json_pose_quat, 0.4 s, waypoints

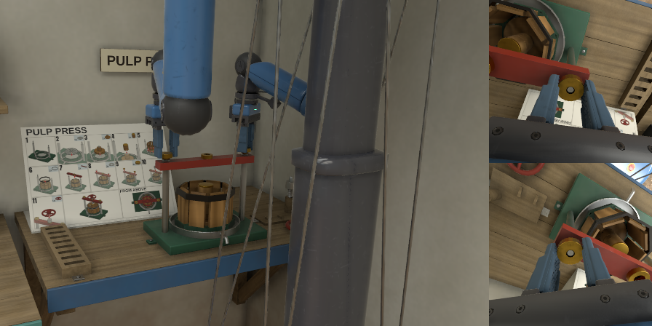R 385 -115 983, -1 0 -100, -59 81 1, 32. L 393 121 984, 0 -1 -100, -2 100 -1, 32. Base. Camera -804 650 1270, 82 -53 -23, -53 -85 5
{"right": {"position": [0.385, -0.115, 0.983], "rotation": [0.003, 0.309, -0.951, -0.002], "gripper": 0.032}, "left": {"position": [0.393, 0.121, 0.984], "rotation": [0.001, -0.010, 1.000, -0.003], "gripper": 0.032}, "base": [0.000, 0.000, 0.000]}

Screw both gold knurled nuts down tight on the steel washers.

{"right": {"position": [0.385, -0.116, 0.983], "rotation": [0.002, -0.165, -0.986, -0.003], "gripper": 0.001}, "left": {"position": [0.392, 0.121, 0.984], "rotation": [-0.001, 0.457, 0.889, 0.001], "gripper": 0.001}}
